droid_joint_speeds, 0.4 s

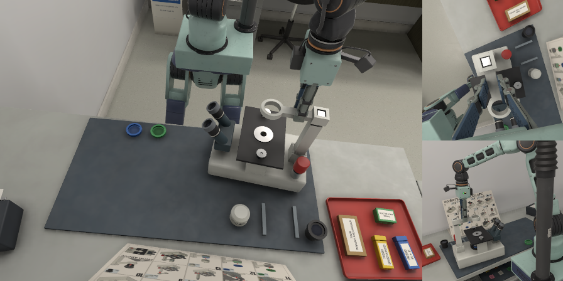R joints 11 18 52 99 -12 66 -40, 416 258 281, 1 9 -100, 99 -11 0, 23. Torso joints 357. Base. Camera 862 56 767, -56 -1 -83, -9 99 5

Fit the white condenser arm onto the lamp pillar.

[-0.01, 0.02, -0.01, 0.04, -0.02, -0.06, 0.01, 0.90, 0.000, 0.000, 0.000, 0.000]
